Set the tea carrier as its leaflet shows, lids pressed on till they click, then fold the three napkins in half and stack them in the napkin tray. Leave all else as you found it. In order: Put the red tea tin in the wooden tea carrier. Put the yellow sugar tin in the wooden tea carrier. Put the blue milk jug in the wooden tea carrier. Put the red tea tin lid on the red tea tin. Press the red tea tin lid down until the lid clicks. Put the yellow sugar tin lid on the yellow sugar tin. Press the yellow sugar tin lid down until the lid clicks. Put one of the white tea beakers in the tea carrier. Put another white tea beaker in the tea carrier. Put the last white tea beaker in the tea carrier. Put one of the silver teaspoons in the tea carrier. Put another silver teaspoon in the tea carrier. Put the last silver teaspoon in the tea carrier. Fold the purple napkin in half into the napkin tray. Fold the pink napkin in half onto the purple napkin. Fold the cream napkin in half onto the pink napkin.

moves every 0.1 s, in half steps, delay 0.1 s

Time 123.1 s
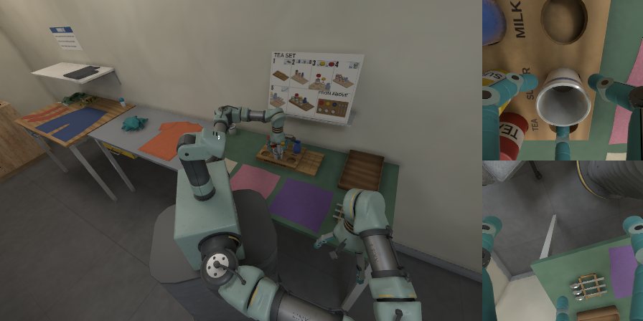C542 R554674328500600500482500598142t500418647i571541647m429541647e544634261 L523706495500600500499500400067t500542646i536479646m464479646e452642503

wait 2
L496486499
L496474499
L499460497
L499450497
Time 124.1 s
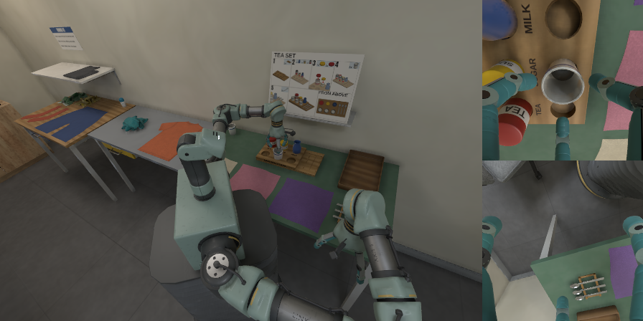C542 R554674328500600500482500598142t500418647i571541647m429541647e544634261 L522696496500600500499500400068t500542646i536479646m464479646e452640503

L434482515500488500500
L417486519500484500500
L408488522500482500500
L403488522500482500500
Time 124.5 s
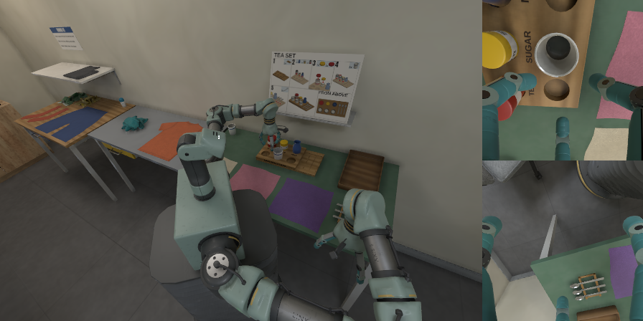C542 R554674328500600500482500598142t500418647i571541647m429541647e544634261 L511693498501600500507500400068t500542646i536479646m464479646e442642503

L404490527502482501500
L405492529501480503500
L407496534499478502500
L407498539499478502500e426526480
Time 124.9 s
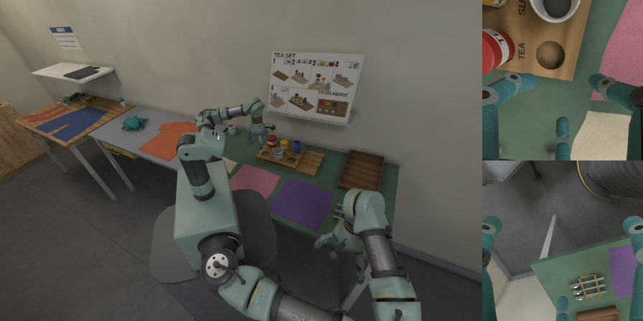C542 R554674328500600500482500598142t500418647i571541647m429541647e544634261 L495692504500600500518500402068t500542646i536479646m464479646e427645501

L409498542500478500500
L409500542500478500500
L409500542500478500500
L409500542502478501500m499499500
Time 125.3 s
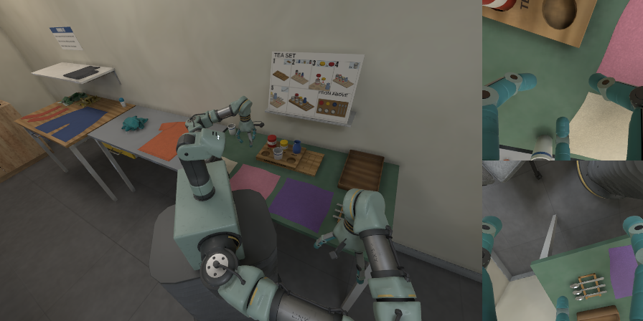C542 R554674328500600500482500598142t500418647i571541647m429541647e544634261 L479693511501600500531499405068t500542646i536479646m464479646e413650497

L409500542502478501500e438508471
L409500542502478501500e444506472
L408500543500478500500e445498470
L409498542500478500500e451486472
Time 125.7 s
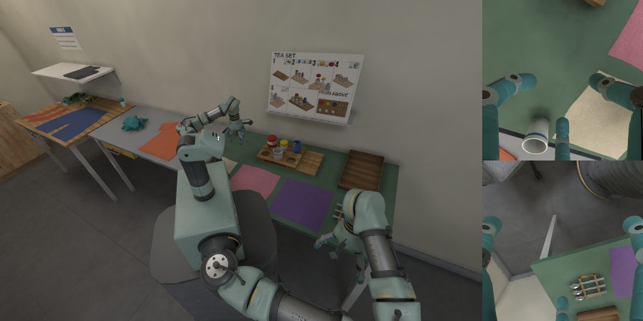C542 R554674328500600500482500598142t500418647i571541647m429541647e544634261 L463693518501600500543500410069t500542646i536479646m463479646e401651492

L409498542500478500500e451486470
L409500542502478501500e459494473
L409498542502478501500e465496475
L408500543502478501500t500501500i501499500e468498477
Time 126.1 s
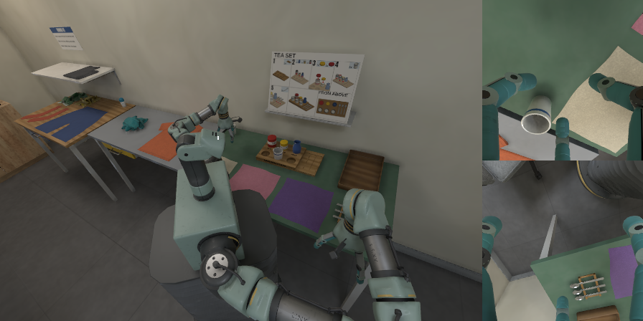C542 R554674328500600500482500598142t500418647i571541647m429541647e544634262 L448693526501600500555500416069t500542646i536479646m463479646e392650487

L409500542500478500500
L411500540500478500500
L420502535500480500500
L433508529502484501500
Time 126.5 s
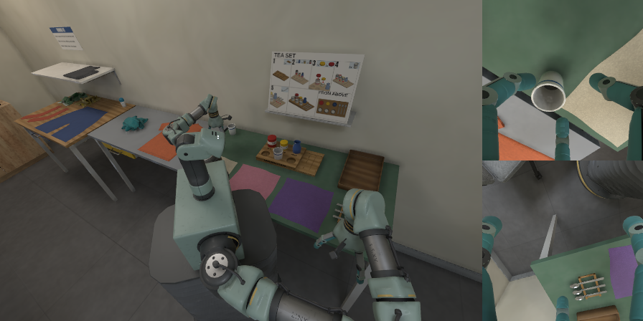C542 R554674328500600500482500598142t500418647i571541647m429541647e544634261 L432694534501600500565499424070t500543646i537478646m463479646e387649482

L455520521502490501500
L474532511e499524497
L488540504
L496544500500498500500
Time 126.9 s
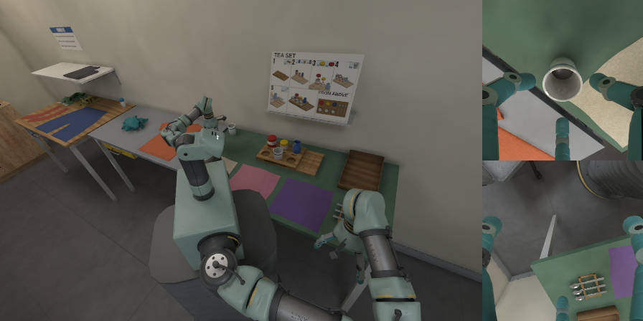C542 R554674328500600500482500598142t500418647i571541647m429541647e544634261 L425698537500600500569500428070t500543646i537478646m463479646e385650481

L499542497
L499538497
L499534497
L499528497
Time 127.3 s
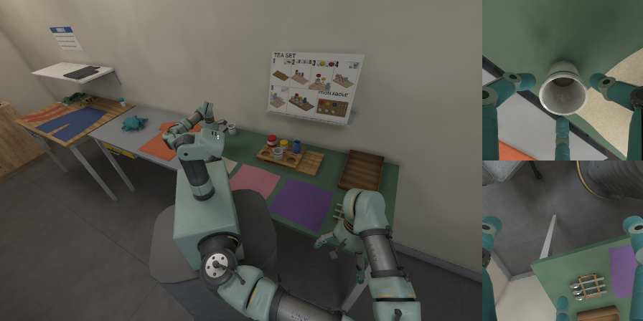C542 R554674328500600500482500598142t500418647i571541647m429541647e544634261 L425706537500600500570500429070t500543646i537478646m463479646e385654480

L499518497
hold
hold
hold
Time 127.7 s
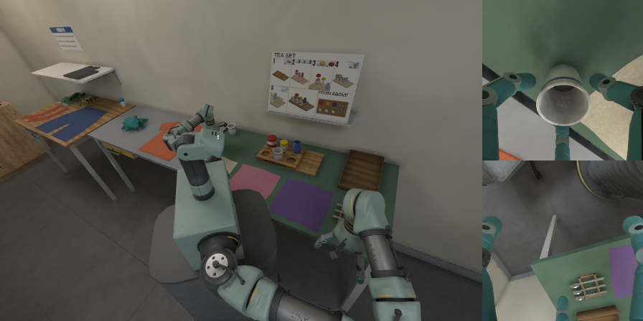C542 R554674328500600500482500598142t500418647i571541647m429541647e544634261 L425709537500600500570500429070t500543646i537478646m463479646e385657480

Lt500496500i497502500m503502500
Lt500488500i490506500m510506500
Lt500492500i493504500m507504500
Lt500497499i495503499
Lt500497499i494503499m505503499
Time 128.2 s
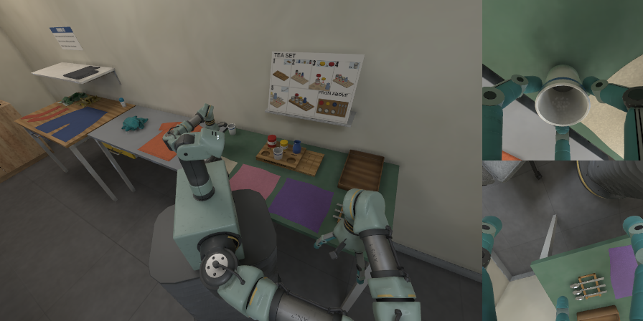C542 R554674328500600500482500598142t500418647i571541647m429541647e544634261 L425709537500600500570500429054t500535647i530482646m470482646e385657480

Lt500496499
Lt500494499i494504498m506504498
hold
hold
L499480497i495503499m506503499e503498503
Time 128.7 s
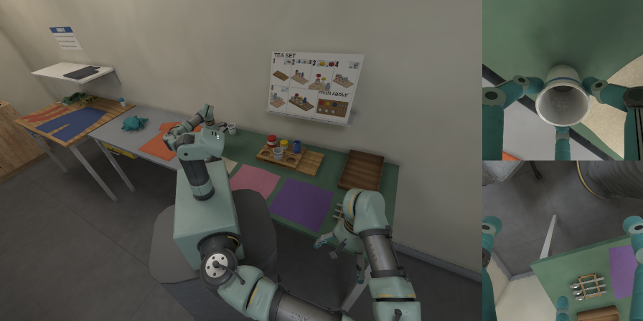C542 R554674328500600500482500598142t500418647i571541647m429541647e544634261 L425709537500600500570500429051t500534646i529483646m471483646e385657480

L499462497
L499446497
L501442496500502500500
L514450492500508500500
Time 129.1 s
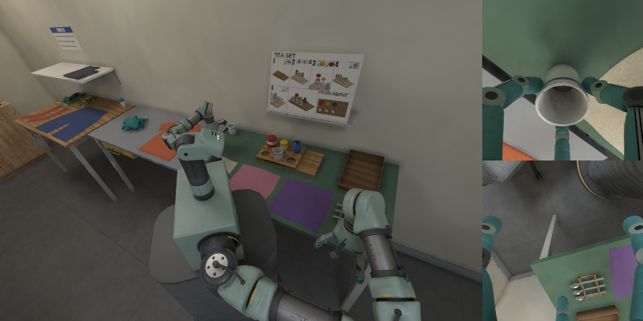C542 R554674328500600500482500598142t500418647i571541647m429541647e544634261 L425704537500600500570500429051t500534646i529483646m471483646e385655480

L529462486500514500500
L552476477500522500500e518494515
L568484469500528500500
L578490464500532500500
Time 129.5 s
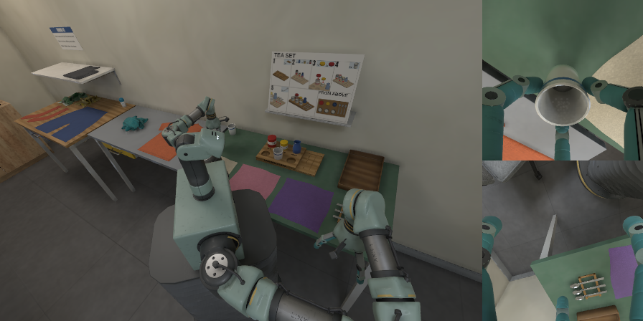C542 R554674328500600500482500598142t500418647i571541647m429541647e544634261 L431698535500600500563500423051t500534646i529483646m471483646e386650481

L583492464500534500500
L583492464500536500500
L583492464500536500500e538496528
L584492462500536500500e544498530
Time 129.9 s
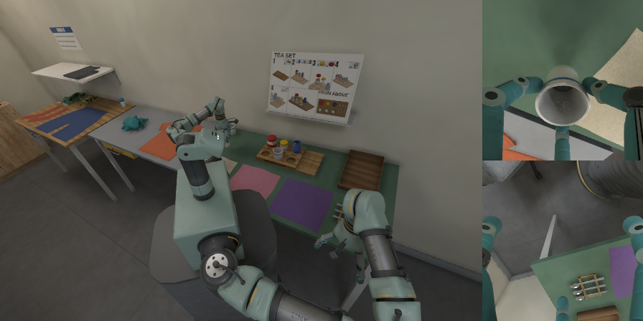C542 R554674328500600500482500598142t500418647i571541647m429541647e544634261 L445697529500600500546500411051t500534646i529483646m471483646e390650485

L584492462500536500500e548500532
L586490463501536498500e549500530
L584492462501536498500
L583490464501534498500
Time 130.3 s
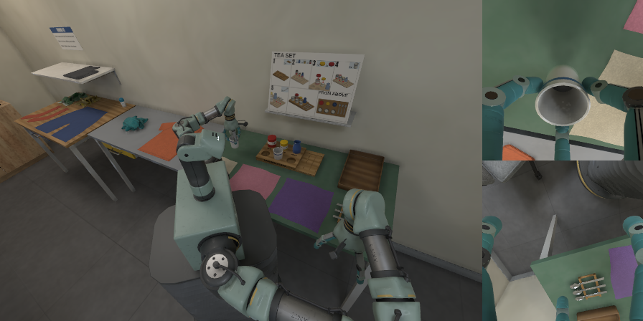C542 R554674328500600500482500598142t500418647i571541647m429541647e544634262 L460696523500600500526500403051t500534646i529483646m471483646e398650490

L581492463498534499500
L583492464498534499500
L583492464500534500500
L576492465500532500500
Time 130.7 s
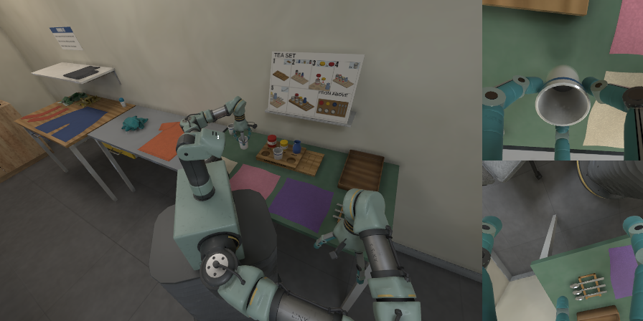C542 R554674328500600500482500598142t500418647i571541647m429541647e544634261 L475695517500600500506500400051t500534646i529483646m471483646e407648495

L568492469501528498500
L560494474501522498500
L554496476501518498500
L551498479500516500500
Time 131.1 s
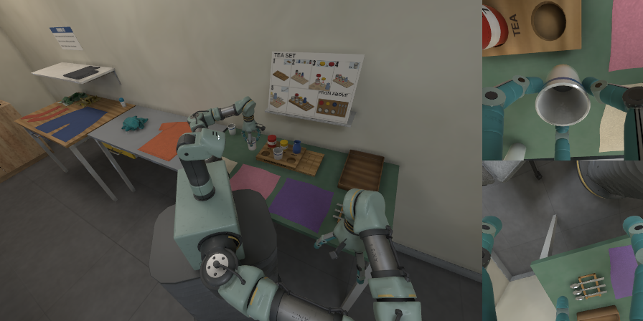C542 R554674328500600500482500598142t500418647i571541647m429541647e544634261 L487695512500600500490500401051t500534646i529483646m471483646e417646499

L551498479500514500500
L551498479500514500500
L551496479500514500500
L549496478500514500500
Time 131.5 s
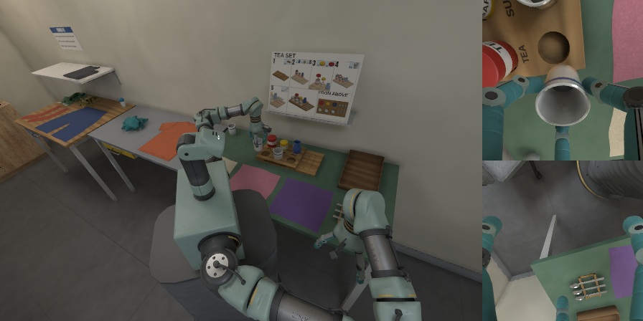C542 R554674328500600500482500598142t500418647i571541647m429541647e544634261 L496695509500600500481500402051t500534646i529483646m471483646e425645501

L547498480501512498500
L536504484501508498500
L524508488500506500500
L514512492500504500500
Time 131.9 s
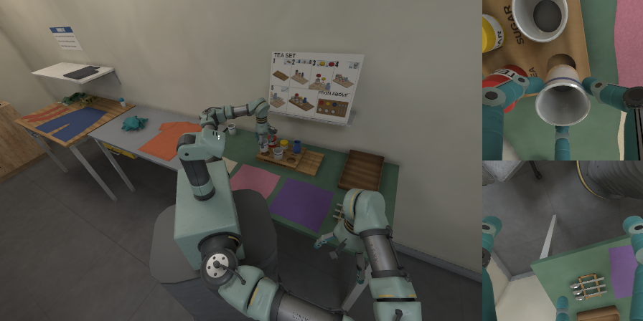C542 R554674328500600500482500598142t500418647i571541647m429541647e544634261 L503696506500600500474500403051t500534646i529483646m471483646e432644502

L507514494
L501516496
L499518497
L499518497
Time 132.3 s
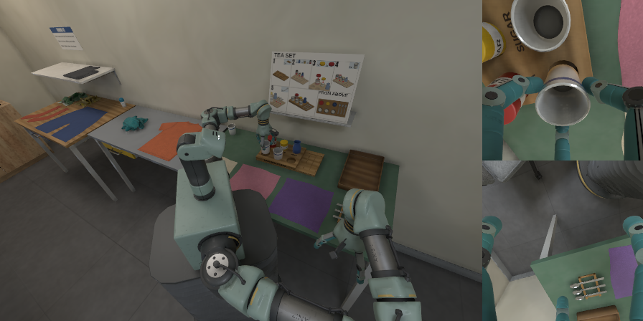C542 R554674328500600500482500598142t500418647i571541647m429541647e544634261 L505699506500600500473500404051t500534646i529483646m471483646e434644503

L498516499
L499514497
L499512497
L499514497
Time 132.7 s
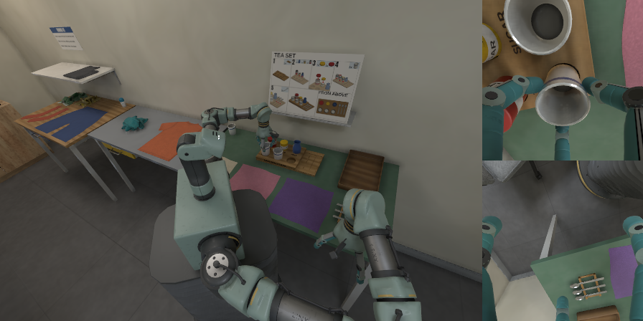C542 R554674328500600500482500598142t500418647i571541647m429541647e544634261 L505703506500600500473500404051t500534646i529483646m471483646e434644503

L498514499
L498512499
L498510499
L499506497
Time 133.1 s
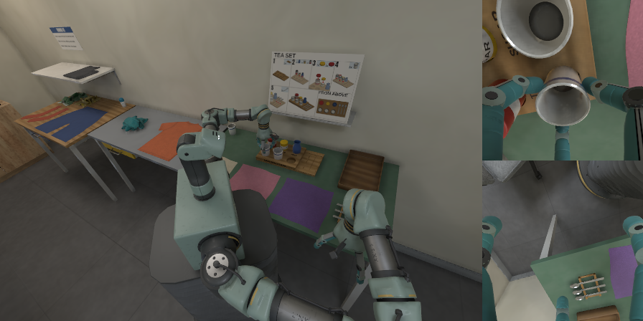C542 R554674328500600500482500598142t500418647i571541647m429541647e544634261 L505705506500600500473500404051t500534646i529483646m471483646e434644503

hold
L499498497
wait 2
Lt500498499i497502499m503502499
Lt500499500i499500500m501500500
Lt500501500i501499500m499499500
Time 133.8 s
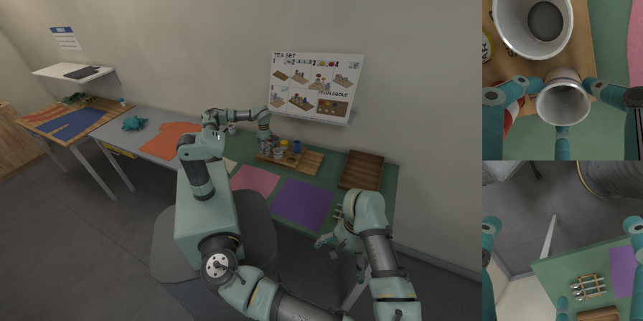C542 R554674328500600500482500598142t500418647i571541647m429541647e544634261 L505706506500600500473500404053t500535646i530483646m471482646e434644503

Lt500503500i503498500m497498500
Lt500504500i504498500m496498500
Lt500506500i506497500m494497500
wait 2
Lt500502500m498499500
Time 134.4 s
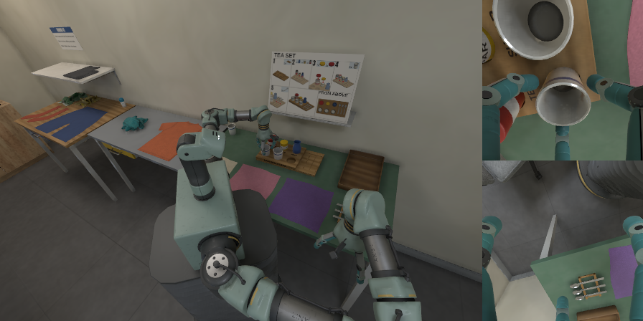C542 R554674328500600500482500598142t500418647i571541647m429541647e544634261 L505706506500600500473500404065t500541646i535480646m465480646e434644503

hold
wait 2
L499486497
L499474497
L499460497
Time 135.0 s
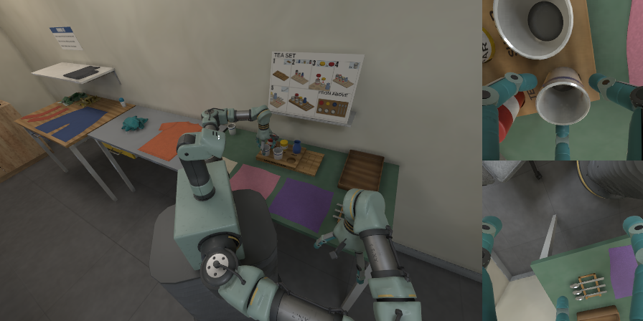C542 R554674328500600500482500598142t500418647i571541647m429541647e544634261 L505706506500600500473500404068t500542646i536479646m464479646e434644503

L496452499
L496450499
L494452500500498500500
L486462508501492498500
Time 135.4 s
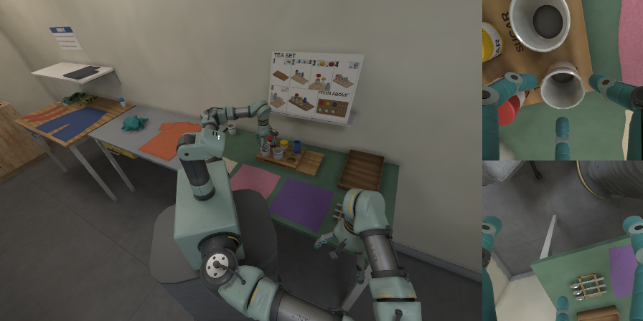C542 R554674328500600500482500598142t500418647i571541647m429541647e544634261 L505698506500600500473500404068t500542646i536479646m464479646e434644503

L475472514503486499500
L461482523503478497500
Re503500503 L450490530504472495500e454512493
L442492533505468493500
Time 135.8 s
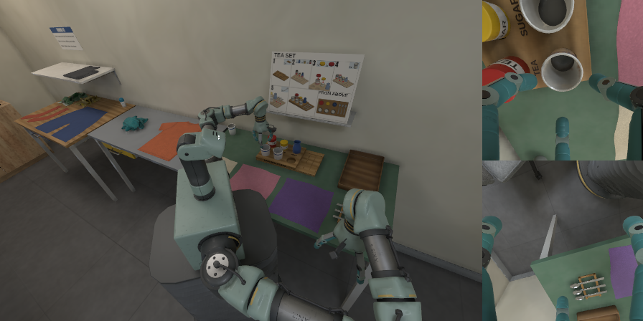C542 R554674328500600500482500598142t500418647i571541647m429541647e544634261 L501694509502600501482502402068t500542646i536479646m464479646e431644502

L439492534505466493500
L439492534507464494500
L441492535507464494500
L441492535507464494500
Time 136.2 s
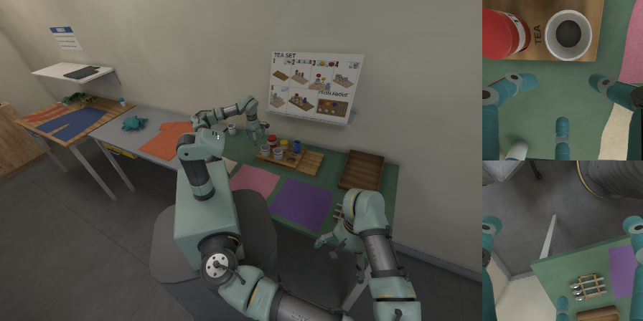C542 R554674328500600500482500598142t500418647i571541647m429541647e544634261 L491693515505600505503505400068t500542646i536479646m464479646e420646500

L439494536506466496500
L439492536506466496500
L440492539506466496500
L442494548505470493500e465516484
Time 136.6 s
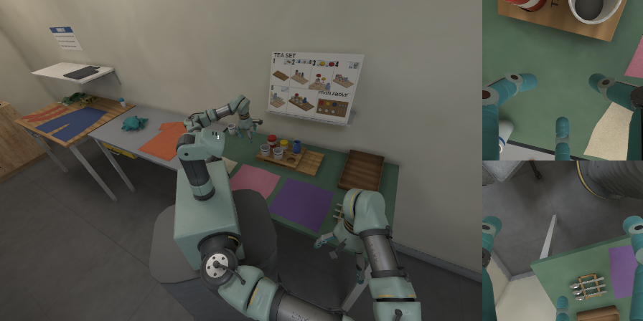C542 R554674328500600500482500598142t500418647i571541647m429541647e544634261 L480693522506599510523508403068t500542646i536479646m464479646e411648497

L446498561505474493500
L448502572504478495500
L450504579506480496500i501499500m499500500
L451502582506482496500
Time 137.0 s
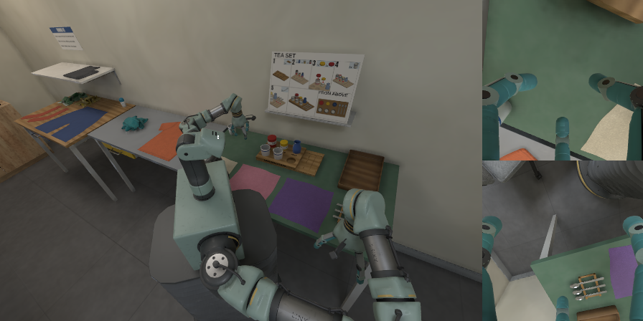C542 R554674328500600500482500598142t500418647i571541647m429541647e544634261 L471693533508599513538509408068t500542646i536479646m464479646e406650494

L450502584506484496500e500504500
L450502584506484496500e504506501
L450502584506484496500e507504503
L451502582506482496500e511502504
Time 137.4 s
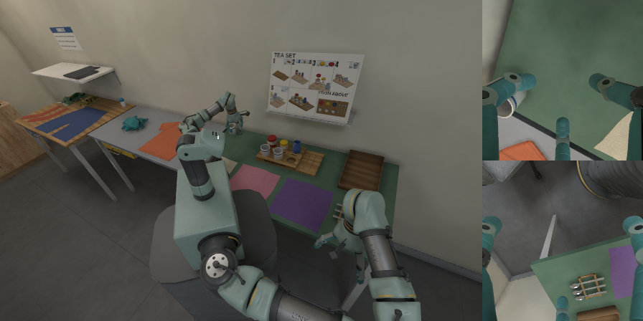C542 R554674328500600500482500598142t500418647i571541647m429541647e544634261 L463694548509598517548510413069t500542646i537479646m463479646e405650494

L451502582506482496500t500501500i501500500e520500510
L450504584508482497500e523500511
L453504582508484497500e529498514
L454502579506484496500e535494516
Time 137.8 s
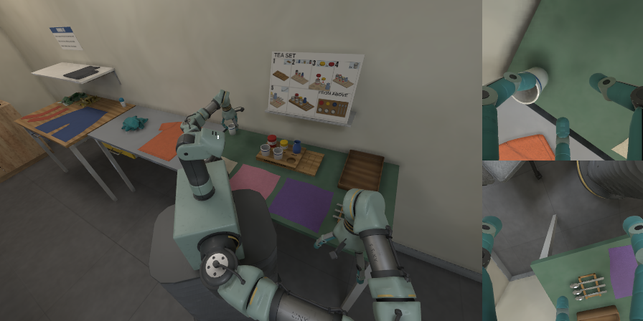C542 R554674328500600500482500598142t500418647i571541647m429541647e544634261 L455695563509597521557512419070t500543646i537479646m463479646e407650495

L459502572505486498500e539492515
L472508560505490498500
L490518548504494500500
L502526533503496499500
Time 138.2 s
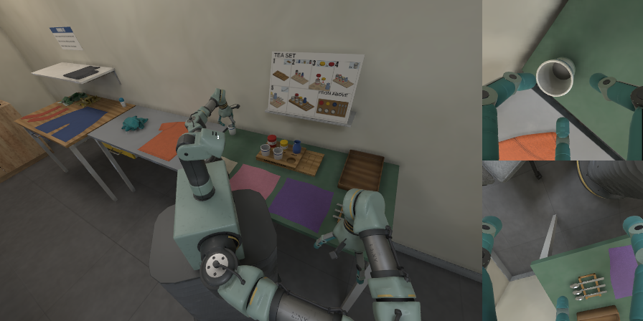C542 R554674328500600500482500598142t500418647i571541647m429541647e544634261 L449697575510597524563512423070t500543646i537479646m463479646e413649497

L508530524
L507532516
L503532508
L501534503
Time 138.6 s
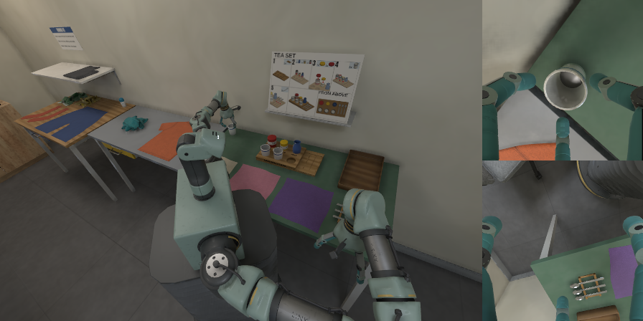C542 R554674328500600500482500598142t500418647i571541647m429541647e544634261 L450702580509597524564513424070t500543646i537479646m463479646e419649499

L498534499
L499532497
L499526497
L499516497
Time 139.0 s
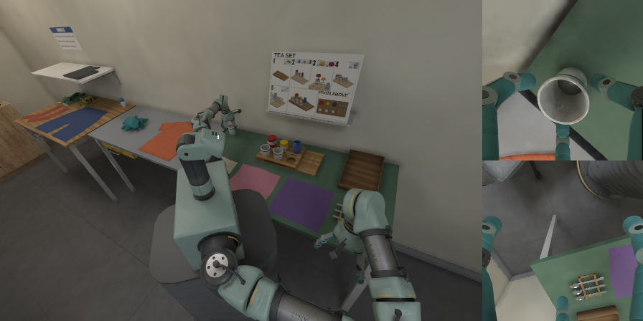C542 R554674328500600500482500598142t500418647i571541647m429541647e544634261 L450709580509597524564513424070t500543646i537479646m463479646e420650500

hold
hold
hold
Lt500496500i497502500m503502500
Lt500489500i490506500m510506500
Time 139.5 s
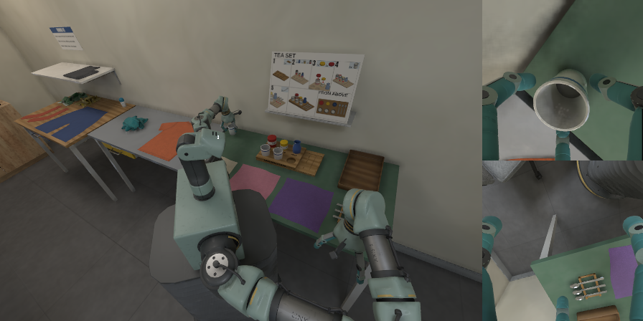C542 R554674328500600500482500598142t500418647i571541647m429541647e544634261 L450711580509597524564513424070t500543646i537479646m463479646e420650500

Lt500489500
Lt500498500i496502500m504502500
Lt500497499i495503498m506503498
L497496497t500496499i494503498
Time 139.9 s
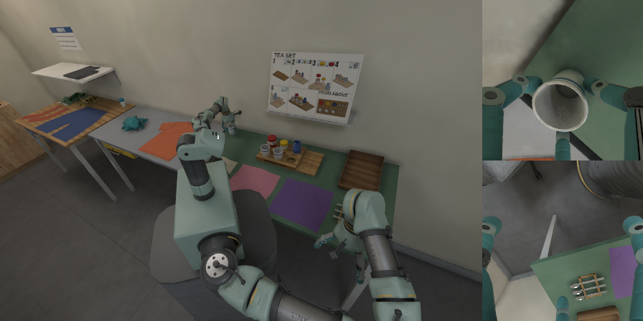C542 R554674328500600500482500598142t500418647i571541647m429541647e544634261 L450711580509597524564513424054t500536647i530483646m470483647e420650500

Lt500492498i492504498m508505498
hold
hold
Lt500494499
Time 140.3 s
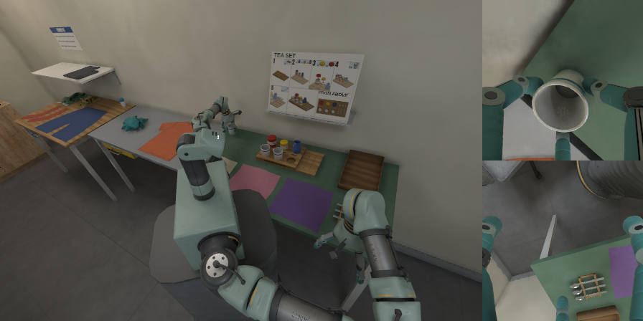C542 R554674328500600500482500598142t500418647i571541647m429541647e544634261 L450711580509597524564513424051t500534646i529483646m471483646e420650499

hold
hold
L497480492
L495464490
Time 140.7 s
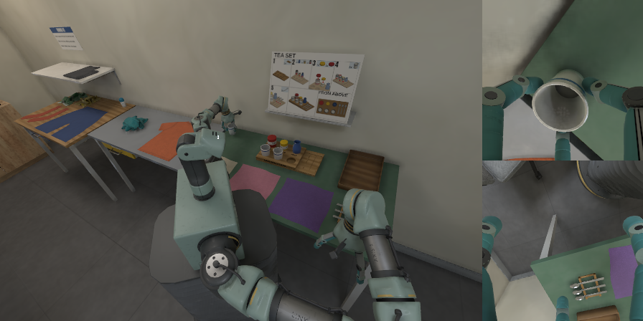C542 R554674328500600500482500598142t500418647i571541647m429541647e544634261 L450711580509597524564513424051t500534646i529483646m471483646e420650499

L493448484
L495444479e483502495
L499452463e469504492
L508464447500498500500e458510486
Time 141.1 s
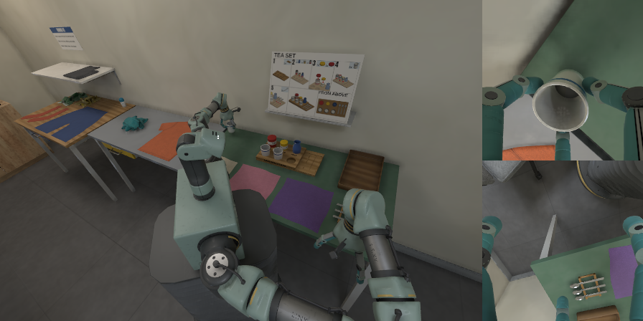C542 R554674328500600500482500598142t500418647i571541647m429541647e544634261 L449703577509597524564513424051t500534646i529483646m471483646e416650499

L513476428e444508478
L519482413500496500500e443514476
L522484406e446512474
L523484402498496499500e457512479
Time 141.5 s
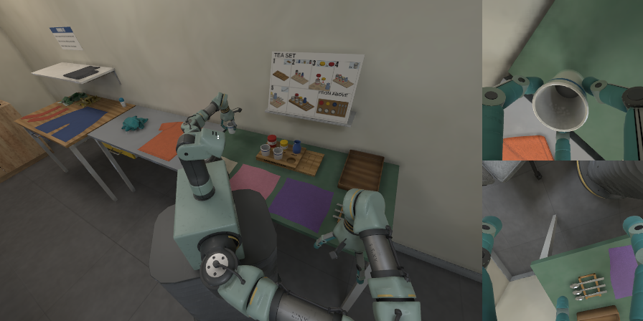C542 R554674328500600500482500598142t500418647i571541647m429541647e544634261 L452699566509596525565513425051t500534646i529483646m471484646e407652495

L525484403497496501500e463510479
L525486403
L525486403498496499500
L523486402498496499500
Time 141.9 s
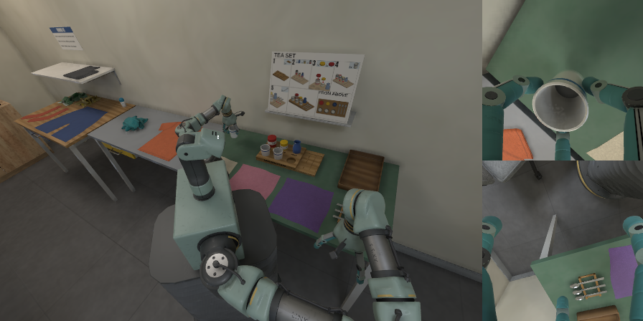C542 R554674328500600500482500598142t500418647i571541647m429541647e544634261 L457697549508597524567513427051t500534646i529483646m471484646e400654491

L523486402i494505498e481502488
L523486402498498499500e485506490
L523486402498496499500e495502496
L523484402e497502497
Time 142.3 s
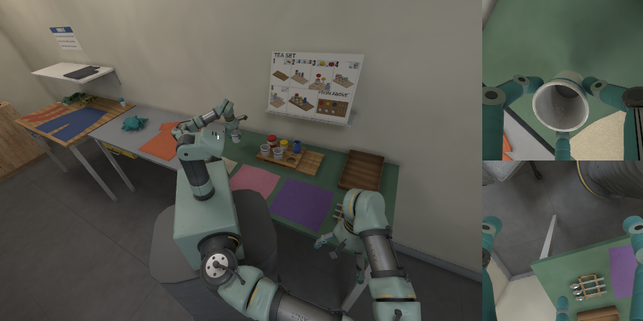C542 R554674328500600500482500598142t500418647i571541647m429541647e544634261 L461696532508597524568513428051t500534647i529484646m471484646e395654488

L523486402497496501500e504500501
L525486404
L534490408
L544492414498498499500
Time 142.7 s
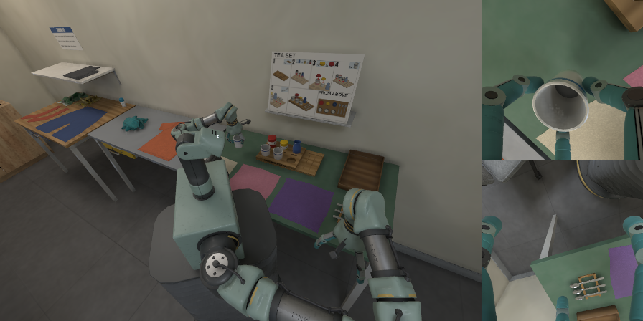C542 R554674328500600500482500598142t500418647i571541647m429541647e544634261 L465694516507597524570512429051t500534647i529484646m471484646e395654487

L555494419e552494531
L562494423e567494537
L566496425e577490539
L566496425500500500500e583484539
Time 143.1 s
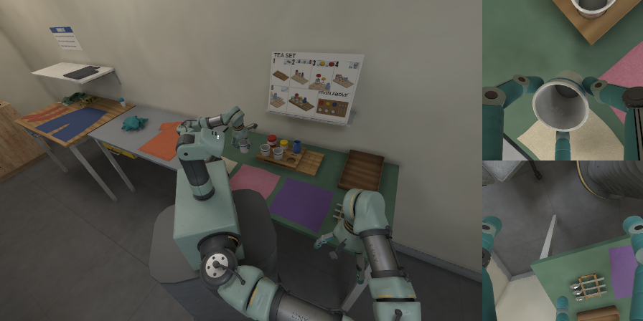C542 R554674328500600500482500598142t500418647i571541647m429541647e544634262 L475693502507597524570512430051t500534647i529484646m471484646e402653492

L566496425
L566496425
L566496429
L567496434i493503499m507506498
